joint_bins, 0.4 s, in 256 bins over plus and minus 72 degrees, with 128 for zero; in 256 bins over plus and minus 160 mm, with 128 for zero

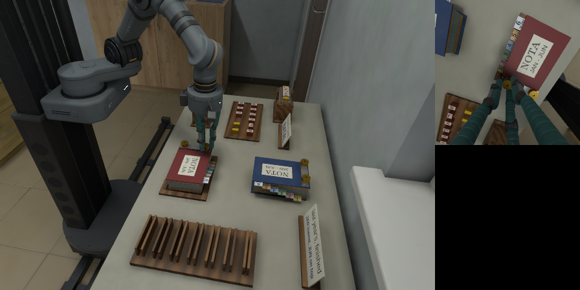R joints -39 72 34 95 -16 60 156, 514 -111 81, 0 0 -100, -42 -91 0, 23. Torso joints 652. Base. Camera 664 -827 655, -12 77 -62, 99 17 2

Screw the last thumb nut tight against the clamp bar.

134 121 125 133 129 125 65 75 128 128 128 128
